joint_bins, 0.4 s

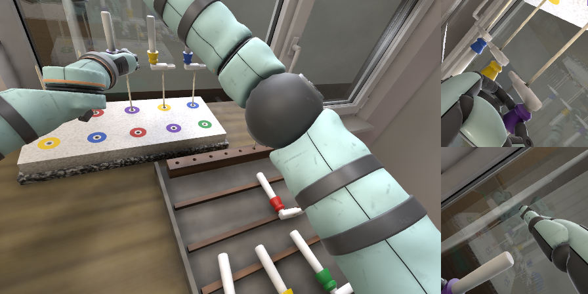R joints 121 29 -48 42 63 -71 41, 834 -57 266, 46 -6 -88, 86 26 44, 25, tips 46 87 63, 22 121 81, 3 129 86. L joints 105 27 -60 63 12 -37 -4, 828 -48 193, 98 20 -2, -20 98 -4, 9, tips 13 -23 91, 15 -52 92, 5 -37 53. Torso joints 73. Base. Head -26 20. Camera 284 -41 383, 65 -41 -64, -40 -90 17

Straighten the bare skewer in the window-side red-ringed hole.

129 128 128 128 128 128 128 79 128 128 128 128 128 128 128 128 128 148 137 88 129 127 130 170 0 128 127 128 128 129 128 128 128 128 128 128 128 128 128 128
